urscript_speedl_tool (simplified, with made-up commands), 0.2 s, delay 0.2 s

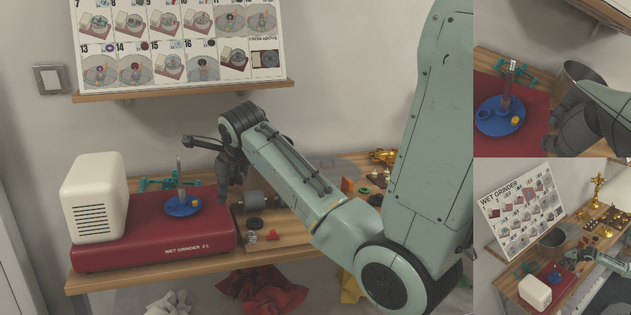R -43 439 724, -18 98 2, 9 0 100, 9, tips 19 36 149, 21 76 150, 8 52 89, -13 49 79. Base. Camera 562, -1 43 90, 100 3 0

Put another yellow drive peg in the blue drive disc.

speedl(in_tool([-0.219, 0.008, 0.012, 0.12, 0.00, -0.39]), a=5)
rq_move(235)
set_thumb([0.000, 0.000, 0.000])
set_index([0.000, 0.000, 0.000])
set_middle([0.000, 0.000, 0.000])
set_ring([0.000, 0.000, 0.000])
set_base([0.000, 0.000, 0.00])
